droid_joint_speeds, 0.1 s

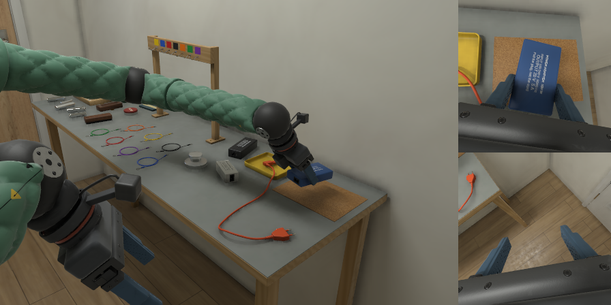R joints 80 46 -89 138 47 -80 74, 609 -67 170, 54 20 -82, 34 -94 0, 85. L joints 60 54 -66 97 -140 80 -106, 895 438 73, 48 30 -82, 53 -85 0, 64. Torso joints 641. Camera 741 -443 534, -5 91 -42, 100 6 1

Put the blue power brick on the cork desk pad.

[0.00, 0.00, 0.00, 0.01, 0.00, -0.01, 0.01, 0.23, -0.02, -0.14, -0.04, -0.33, -0.05, -0.19, -0.09, 0.51, 0.001]
